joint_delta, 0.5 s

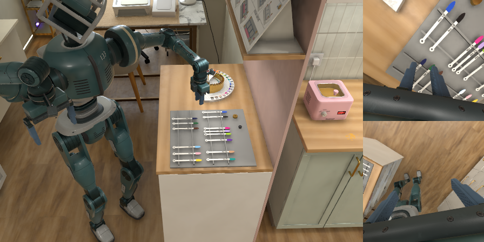R joints -15 132 41 99 -47 100 -146, 375 -300 506, 0 0 -100, 0 -100 0, 110. L joints -33 68 24 116 69 -90 88, 300 457 126, -1 1 -100, 95 -31 -1, 30. Torso joints 489. Base. Camera 1137 -554 1191, -51 53 -68, 73 69 -1

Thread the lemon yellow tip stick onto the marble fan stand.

L804536169522502504574500 B500500500
